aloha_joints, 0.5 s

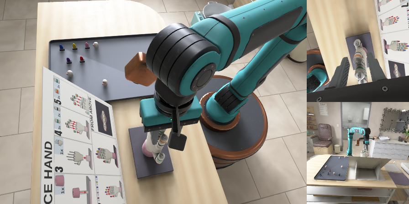R joints -21 -1 86 11 90 114, 605 258 243, 1 21 -98, 100 -4 0, 36. Camera 723 382 692, -23 -42 -88, -96 26 12
[-0.373, -0.015, 1.505, 0.189, 1.565, 1.987, 0.33]

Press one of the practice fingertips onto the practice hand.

[-0.295, -0.047, 1.446, 0.192, 1.658, 1.757, 0.33]
